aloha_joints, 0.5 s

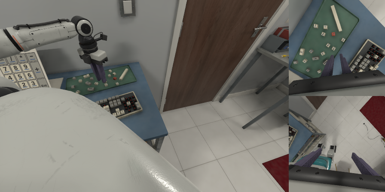R joints 161 40 -116 100 -36 106 -125, 314 -201 1265, 0 0 -100, 0 -100 0, 128. L joints 85 96 -87 101 91 -88 19, 336 545 929, 0 -1 -100, 24 -97 1, 25. Torso joints 371. Base. Head 41 49. Camera 129 51 1337, 50 44 -75, 66 -75 0
[1.490, 1.682, -1.520, 1.762, 1.582, -1.539, 0.325, 0.19, 2.802, 0.699, -2.022, 1.741, -0.628, 1.845, -2.183, 1.00, 0.371, 0.000, 0.000, 0.000, 0.720, 0.849]

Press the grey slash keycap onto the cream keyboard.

[1.465, 1.609, -1.559, 1.260, 1.602, -1.479, 0.469, 0.19, 2.802, 0.698, -2.023, 1.741, -0.627, 1.845, -2.183, 1.00, 0.371, 0.000, 0.000, 0.000, 0.720, 0.849]
